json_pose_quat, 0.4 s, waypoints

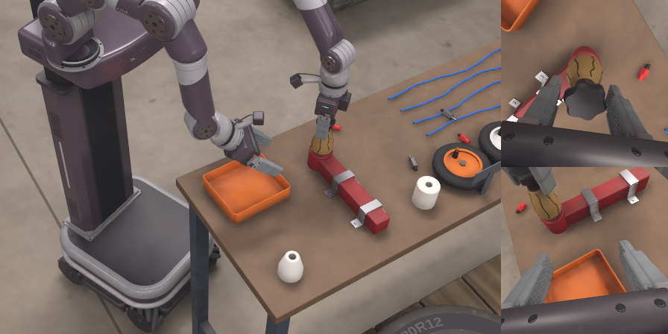R 510 -32 142, 49 56 -66, 75 -66 0, 86. L 561 136 141, -1 0 -100, -25 97 0, 58. Base. Camera 1111 -1077 1461, -35 56 -75, 82 57 5
{"right": {"position": [0.510, -0.032, 0.142], "rotation": [0.170, -0.831, -0.377, -0.373], "gripper": 0.086}, "left": {"position": [0.561, 0.136, 0.141], "rotation": [0.004, 0.127, -0.992, -0.002], "gripper": 0.058}, "base": [0.000, 0.000, 0.000]}

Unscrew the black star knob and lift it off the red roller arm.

{"left": {"position": [0.561, 0.136, 0.140], "rotation": [0.006, -0.315, -0.949, 0.001]}}
